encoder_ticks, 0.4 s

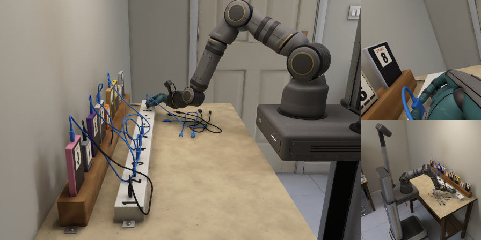R joints 41 55 16 107 16 -57 57, 562 -271 873, 92 -4 -39, -4 -100 0, 5, tips 15 26 91, 15 50 92, 6 38 53. Torso joints 564. Base. Camera 472 986 1243, -3 -94 -33, -100 3 1
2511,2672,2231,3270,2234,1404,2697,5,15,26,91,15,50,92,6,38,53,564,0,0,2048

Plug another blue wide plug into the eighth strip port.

2522,2688,2229,3267,2187,1389,2726,0,17,48,78,20,30,77,6,37,53,564,0,0,2048
